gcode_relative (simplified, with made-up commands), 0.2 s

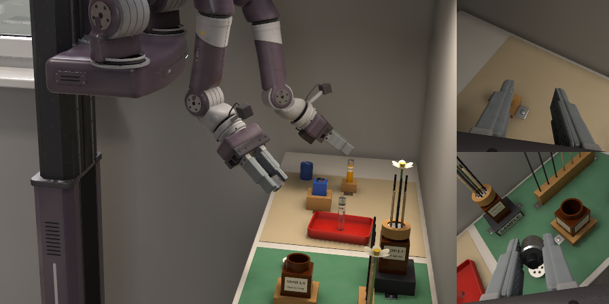R 431 -369 1050, 71 -33 -62, -53 -83 -16, 26. L 560 80 988, 76 26 -60, 32 -95 -1, 45. Base. Camera 571 -1777 1596, -15 93 -33, 99 17 2

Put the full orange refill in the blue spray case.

T1 G91 G1 X0.1 Y0.4 Z0.1 A0.0 B0.0 C0.0 S0.0
T2 G91 G1 X0.7 Y22.8 Z-8.4 A0.2 B-0.1 C3.3 S45.1
